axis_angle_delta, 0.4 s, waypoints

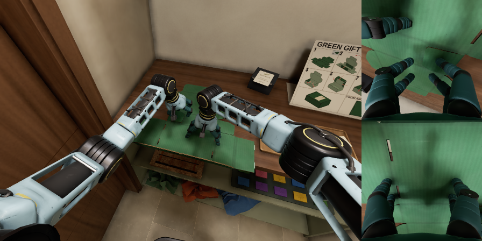R 544 -11 834, 0 0 -100, 10 99 0, 112, tips 19 -66 131, 19 66 131, -19 66 131, -19 -66 131. L 642 95 861, 32 -26 -91, -6 95 -29, 41, tips 18 35 133, 19 -23 131, -19 -23 131, -19 23 131. Base. Head 10 50. Camera 123 14 1426, 63 11 -77, 17 -99 0

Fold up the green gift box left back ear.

right position: 0.0 -0.1 -1.2; rotation: -0.03 0.59 0.81 0.6; gripper: 10.2; thumb: -0.1 0.6 0.2; index: 0.0 -0.7 0.3; middle: 0.0 -0.5 0.1; ring: 0.0 0.6 0.2
left position: -0.4 4.3 2.5; rotation: 0.70 0.45 -0.55 13.6; gripper: 3.0; thumb: 0.0 -1.2 -0.1; index: 0.0 0.0 0.0; middle: 0.0 0.0 0.0; ring: 0.0 0.0 0.0
base: 0.0 0.0 0.0
